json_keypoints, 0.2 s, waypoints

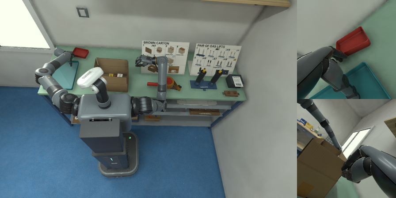R 524 -194 1027, 13 63 -76, 14 75 65, 0, tips 17 41 123, 24 52 124, 6 50 124, -13 51 121. L 734 417 845, -1 1 -100, -100 0 1, 96, tips 17 13 122, 29 -106 124, 6 -107 125, -18 -107 121. Base. Camera -379 -156 2044, 49 -10 -86, -5 -100 8
{"right": {"points": [508.6, -270.1, 1118.0, 522.6, -201.4, 1020.1, 525.4, -186.4, 1033.0], "thumb": [16.6, 40.5, 122.9], "index": [23.9, 51.9, 124.4], "middle": [5.6, 50.1, 124.2], "ring": [-13.0, 51.4, 121.1]}, "left": {"points": [735.4, 416.1, 964.6, 676.3, 417.3, 845.1, 792.3, 416.9, 844.0], "thumb": [17.2, 13.1, 121.8], "index": [29.0, -105.7, 123.6], "middle": [5.6, -107.0, 124.9], "ring": [-18.0, -107.1, 121.2]}, "base": [0.0, 0.0, 0.000]}

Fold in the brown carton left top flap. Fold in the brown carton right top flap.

{"right": {"points": [518.8, -268.0, 1117.8, 532.9, -199.3, 1019.9, 535.7, -184.3, 1032.8], "thumb": [16.7, 42.6, 122.5], "index": [23.9, 49.0, 123.7], "middle": [5.6, 49.5, 123.9], "ring": [-13.4, 51.3, 121.1]}, "left": {"points": [734.7, 414.1, 982.3, 675.6, 415.3, 862.9, 791.6, 414.9, 861.8], "thumb": [17.4, 13.2, 121.9], "index": [28.6, -105.7, 123.6], "middle": [5.6, -107.5, 124.8], "ring": [-18.2, -106.8, 120.6]}}
